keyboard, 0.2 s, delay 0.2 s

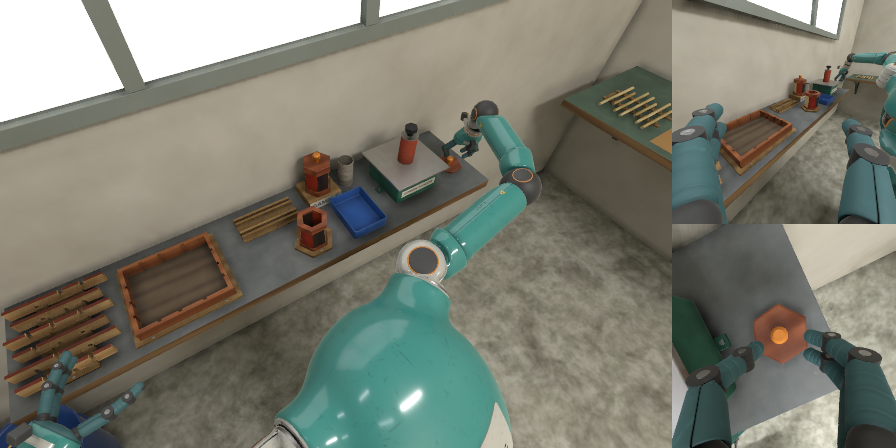R 420 864 1003, -6 94 34, 99 1 15, 44, tips 0 -31 145, 12 30 146, -12 30 147. L -420 686 199, 32 7 94, 94 4 -33, 126, tips 0 75 145, 12 -74 147, -12 -74 147. Base. Camera 937, 0 78 62, 100 0 0

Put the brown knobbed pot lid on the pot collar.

R> a4 f6 w1 x9 thumb 0 6 0 index 0 -5 0 middle 0 -6 0
